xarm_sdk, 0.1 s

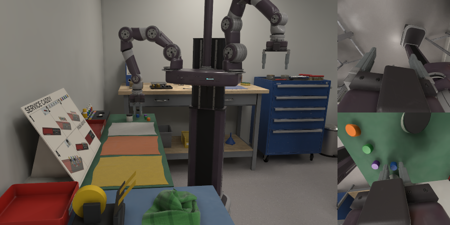R 119 -404 30, 0 0 -100, 46 -89 -1, 29. L 201 403 355, 0 1 -100, -1 -100 -1, 94. Base. Camera 1664 392 431, -91 -34 -22, -35 94 1
right.set_servo_cartesian([118.6, -404.3, 30.2, -179.7, 0.0, 27.7])
right.set_gripper_position(263)
left.set_servo_cartesian([201.1, 403.0, 354.9, -179.6, 0.1, -0.5])
left.set_gripper_position(850)
base.move(0.0, 0.0, 0.0)

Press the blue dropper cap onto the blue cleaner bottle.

right.set_servo_cartesian([118.5, -404.2, 24.6, -179.7, 0.1, 27.7])
left.set_servo_cartesian([201.1, 403.1, 354.8, -179.6, 0.2, -0.5])
base.move(0.0, -0.1, 0.0)
